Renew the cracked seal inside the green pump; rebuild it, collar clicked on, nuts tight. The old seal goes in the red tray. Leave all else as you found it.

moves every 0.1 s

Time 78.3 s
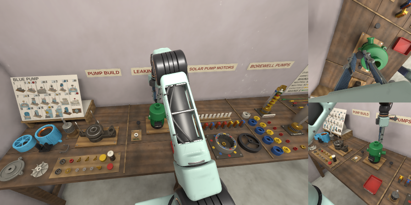C542 R507644419500600500578500438026e513546336

R500499498499444501500
R500499498499444500500
R500499498499443500500
R501499498499442501500
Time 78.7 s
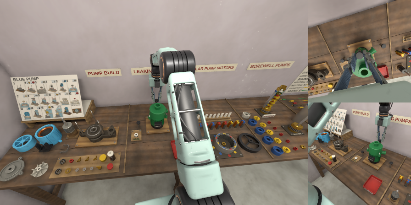C542 R507644419501600500598499519026e518545336

R501499498499443501500
R501499498499443500500
R500499499499443500500
R500498499499443500500
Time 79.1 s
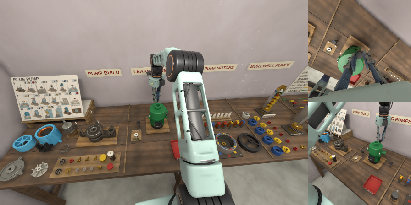C542 R507644419501600500549499587025e524545337

R500498499499443501504
R500498499499443501500
R500498499499443500500
R500498499499443500500
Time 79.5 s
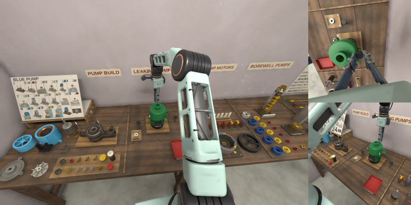C542 R507644419501600501466500594025e529546338

R500498499499443500500
R500498498499443500500
R500498498499443500500
R500498498499443500500
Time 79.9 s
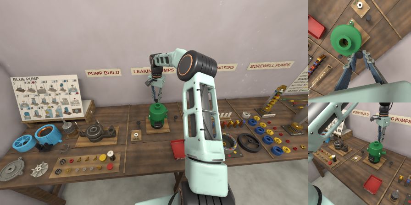C542 R507644419500600501406500535025e534548339

R500498498499443500500
R500498498499447500500
R500498498499468500500
R500498498499488500513
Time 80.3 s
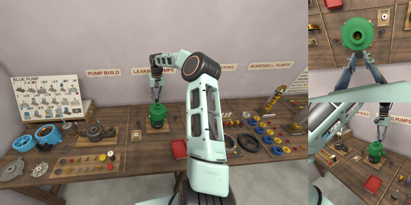C542 R507644419500600501403501474025e538550340

hold
hold
hold
R500502501499505500500
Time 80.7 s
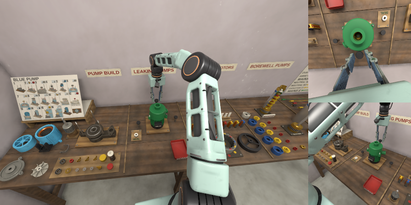C542 R507643419500600500403500474038e538550340

R500501500499525500500
R500500500500545500500
R500499500501555500500
R500500499500556500500
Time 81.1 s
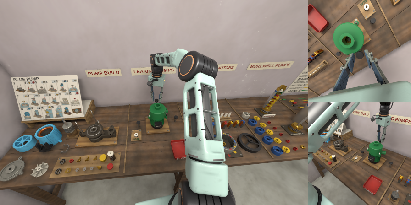C542 R507643419500600500404500529038e535549340

R500500500500558499500
R500500500500558499500
R499500500500557500500
R500500500500556500500
